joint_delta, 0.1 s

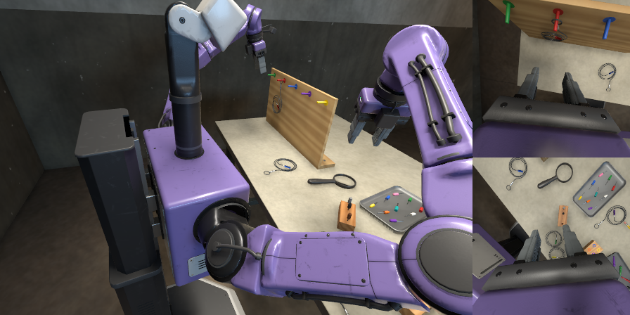R joints 138 51 86 100 -14 -115 -141, 433 -153 307, 21 32 -92, 83 -56 0, 45. L joints 155 54 51 62 63 127 -54, 518 502 335, 33 7 -94, -13 -98 -12, 48. Torso joints 569. Base. Camera -64 -488 549, 37 77 -52, 91 -41 4

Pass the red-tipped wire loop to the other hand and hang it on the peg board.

done
